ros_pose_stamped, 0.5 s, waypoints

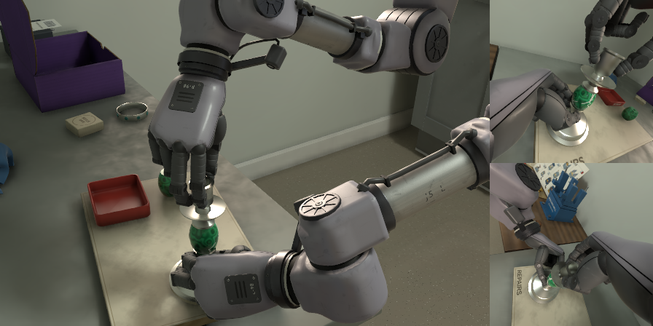R 586 -122 166, 0 0 -100, 79 62 0, 22, tips 15 28 124, 22 65 125, 5 64 124, -11 40 61, -27 38 56. L 590 -117 58, -18 -85 -50, -97 22 -3, 16, tips 15 -30 124, 21 -57 125, 5 -64 126, -11 -40 59, -27 -38 55. Base. Camera 870 392 562, -48 -71 -52, -83 56 0
right_pose: {position: {x: 0.5864, y: -0.1219, z: 0.1658}, orientation: {x: -0.438, y: -0.899, z: -0.001, w: 0.000}}
right_gripper: {position: 0.0215}
right_thumb: {thumb_x: 0.0148, thumb_y: 0.0277, thumb_z: 0.1242}
right_index: {index_x: 0.0220, index_y: 0.0645, index_z: 0.1253}
right_middle: {middle_x: 0.0050, middle_y: 0.0640, middle_z: 0.1241}
right_ring: {ring_x: -0.0114, ring_y: 0.0401, ring_z: 0.0605}
right_little: {little_x: -0.0271, little_y: 0.0376, little_z: 0.0557}
left_pose: {position: {x: 0.5900, y: -0.1175, z: 0.0581}, orientation: {x: 0.535, y: -0.681, z: 0.320, w: 0.383}}
left_gripper: {position: 0.0156}
left_thumb: {thumb_x: 0.0147, thumb_y: -0.0301, thumb_z: 0.1237}
left_index: {index_x: 0.0213, index_y: -0.0572, index_z: 0.1250}
left_middle: {middle_x: 0.0050, middle_y: -0.0643, middle_z: 0.1256}
left_ring: {ring_x: -0.0115, ring_y: -0.0401, ring_z: 0.0593}
left_little: {little_x: -0.0271, little_y: -0.0377, little_z: 0.0549}
base: {forward: 0.0000, left: 0.0000, turn_left: 0.000}

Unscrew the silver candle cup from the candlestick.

right_pose: {position: {x: 0.5869, y: -0.1208, z: 0.1659}, orientation: {x: -0.262, y: -0.965, z: 0.000, w: -0.001}}
right_gripper: {position: 0.0068}
right_thumb: {thumb_x: 0.0158, thumb_y: 0.0364, thumb_z: 0.1222}
right_index: {index_x: 0.0220, index_y: 0.0604, index_z: 0.1244}
right_middle: {middle_x: 0.0050, middle_y: 0.0629, middle_z: 0.1241}
right_ring: {ring_x: -0.0115, ring_y: 0.0414, ring_z: 0.0565}
right_little: {little_x: -0.0272, little_y: 0.0389, little_z: 0.0517}
left_pose: {position: {x: 0.5868, y: -0.1167, z: 0.0543}, orientation: {x: 0.537, y: -0.680, z: 0.316, w: 0.386}}
left_gripper: {position: 0.0008}
left_thumb: {thumb_x: 0.0178, thumb_y: -0.0559, thumb_z: 0.1139}
left_index: {index_x: 0.0204, index_y: -0.0443, index_z: 0.1199}
left_middle: {middle_x: 0.0050, middle_y: -0.0487, middle_z: 0.1191}
left_ring: {ring_x: -0.0115, ring_y: -0.0411, ring_z: 0.0573}
left_little: {little_x: -0.0273, little_y: -0.0395, little_z: 0.0513}
base: {forward: 0.0002, left: -0.0002, turn_left: 0.000}
